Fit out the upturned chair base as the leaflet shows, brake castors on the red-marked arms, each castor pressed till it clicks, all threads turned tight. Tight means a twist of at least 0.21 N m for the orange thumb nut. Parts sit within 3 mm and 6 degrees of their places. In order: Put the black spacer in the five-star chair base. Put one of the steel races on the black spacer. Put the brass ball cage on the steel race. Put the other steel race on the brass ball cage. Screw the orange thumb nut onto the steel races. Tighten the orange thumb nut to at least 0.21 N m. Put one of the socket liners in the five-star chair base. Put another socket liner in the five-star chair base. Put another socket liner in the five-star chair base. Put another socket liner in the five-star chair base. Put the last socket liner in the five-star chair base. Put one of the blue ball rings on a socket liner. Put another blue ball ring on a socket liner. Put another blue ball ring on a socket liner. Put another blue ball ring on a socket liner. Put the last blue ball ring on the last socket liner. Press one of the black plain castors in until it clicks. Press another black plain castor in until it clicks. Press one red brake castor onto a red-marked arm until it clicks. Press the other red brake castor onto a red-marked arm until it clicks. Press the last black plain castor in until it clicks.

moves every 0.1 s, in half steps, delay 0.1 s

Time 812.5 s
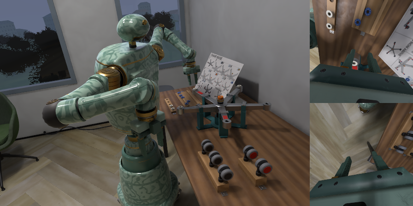C524 R482613400500600500577500564062e411570403 L547642618504599484597500524038e497542658

L407554526485530498500e441510509
L401556506485530498500
L400556491484530500500
L402556481486530501500
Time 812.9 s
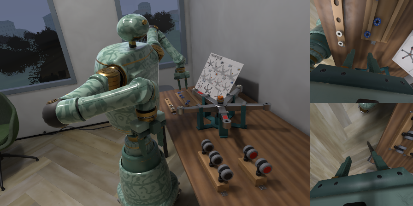C524 R482613400500600500577500564062e411569403 L531652623502596474600499506038e488544660

L410554471487530502500
L423548470489524503500e504532509
L443540478492516502500
L464536486
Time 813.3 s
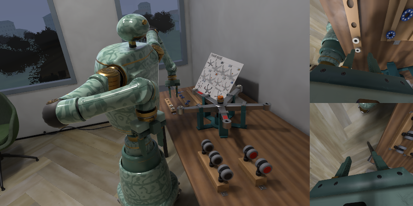C524 R482613400500600500577500564062e411570403 L512663618495593465599500486038e487549662

L485534493
L497528498
L500514500500502500500
L500504500
